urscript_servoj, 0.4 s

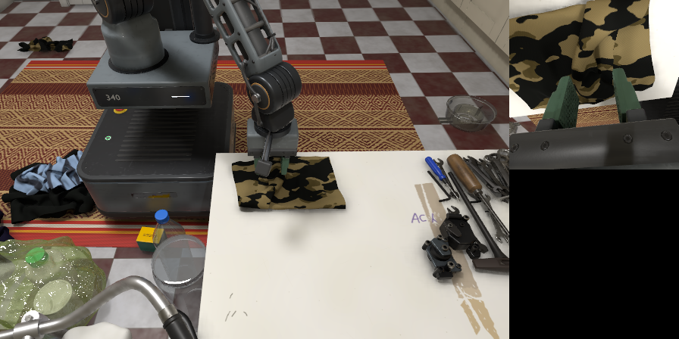R joints -44 44 95 0 41 45, 410 343 468, 0 -1 -100, -1 -100 1, 42. Torso joints 121. Camera 909 313 983, -69 -1 -73, 0 100 -1
servoj([-0.7758, 0.7722, 1.6597, -0.0013, 0.7160, 0.7860])
rq_move(141)
set_torso([0.121])

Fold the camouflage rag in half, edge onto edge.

servoj([-0.7871, 0.8840, 1.5891, -0.0014, 0.6740, 0.7970])
rq_move(109)
